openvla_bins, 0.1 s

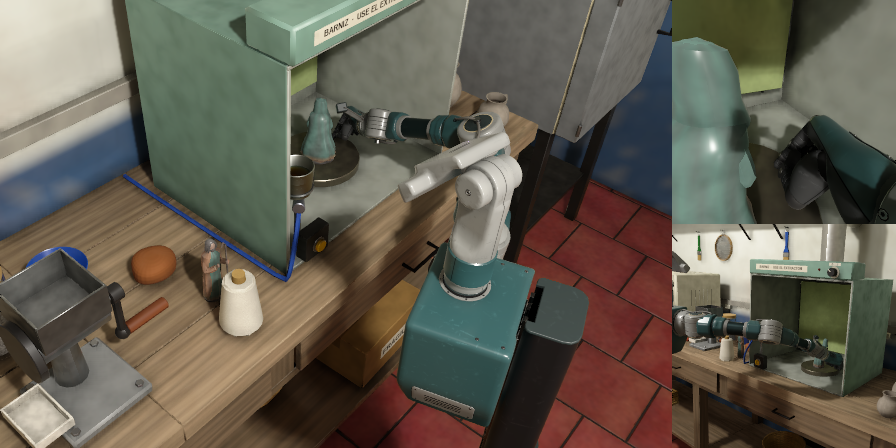R -1 -243 1984, -54 46 70, 8 -80 59, 0, tips 21 43 80, 18 43 123, 6 44 74, -10 40 66, -22 39 59. Camera 1183, 5 -74 -67

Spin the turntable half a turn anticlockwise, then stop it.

128 128 128 128 128 128 0 128 128 128 127 129 129 128 128 128 128 128 128 128 128 128
